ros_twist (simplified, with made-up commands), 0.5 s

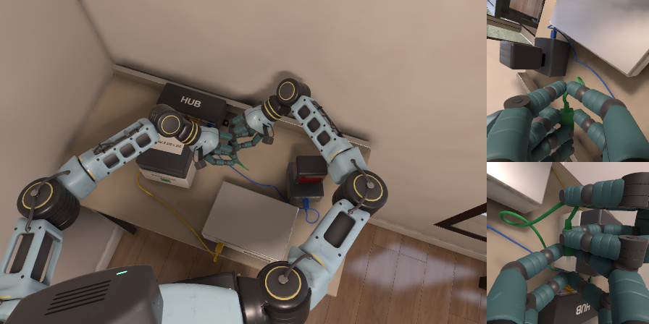R 504 -223 173, -13 73 -67, 19 68 71, 5, tips 19 -10 130, 19 12 131, -19 5 130, -19 -5 130. L 452 -207 184, -23 -65 -72, -4 75 -66, 0, tips 18 5 132, 19 -8 132, -19 -15 131, -19 13 131. Base. Camera 75 -166 1084, 36 -7 -93, -19 -98 0

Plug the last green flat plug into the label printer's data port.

right_twist: {linear: {x: 0.000, y: 0.000, z: 0.000}, angular: {x: 0.00, y: 0.00, z: 0.00}}
right_gripper: {position: 0.000}
right_thumb: {thumb_x: 0.000, thumb_y: 0.000, thumb_z: 0.000}
right_index: {index_x: 0.002, index_y: 0.000, index_z: 0.000}
right_middle: {middle_x: 0.000, middle_y: 0.000, middle_z: 0.000}
right_ring: {ring_x: 0.000, ring_y: 0.000, ring_z: 0.000}
left_twist: {linear: {x: 0.000, y: 0.000, z: 0.000}, angular: {x: 0.00, y: 0.00, z: 0.00}}
left_gripper: {position: 0.028}
left_thumb: {thumb_x: 0.000, thumb_y: 0.044, thumb_z: 0.009}
left_index: {index_x: 0.000, index_y: -0.049, index_z: 0.013}
left_middle: {middle_x: 0.000, middle_y: -0.042, middle_z: 0.013}
left_ring: {ring_x: 0.000, ring_y: 0.042, ring_z: 0.014}
cmd_vel: {linear: {x: 0.000, y: 0.000}, angular: {z: 0.000}}
